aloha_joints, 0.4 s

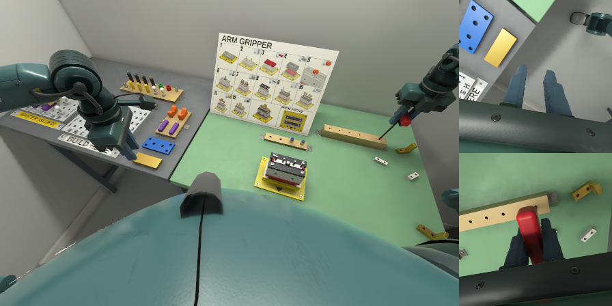R joints 62 64 -59 51 -103 87 8, 469 -607 130, 0 0 -100, -42 -91 0, 17. L joints 91 54 -97 118 -92 85 -26, 399 211 182, 0 0 -100, -100 -1 0, 24. Torso joints 492. Base. Head -6 55. Camera 101 -8 559, 57 -6 -82, -11 -99 0
[1.588, 0.944, -1.685, 2.053, -1.610, 1.480, -0.455, 0.22, 1.086, 1.124, -1.022, 0.882, -1.796, 1.517, 0.142, 0.15, 0.492, 0.000, 0.000, 0.000, -0.108, 0.958]

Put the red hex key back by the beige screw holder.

[1.588, 0.943, -1.685, 2.051, -1.610, 1.480, -0.455, 0.22, 1.046, 1.098, -1.028, 0.841, -1.788, 1.463, 0.124, 0.00, 0.492, 0.000, 0.000, 0.000, -0.108, 0.957]
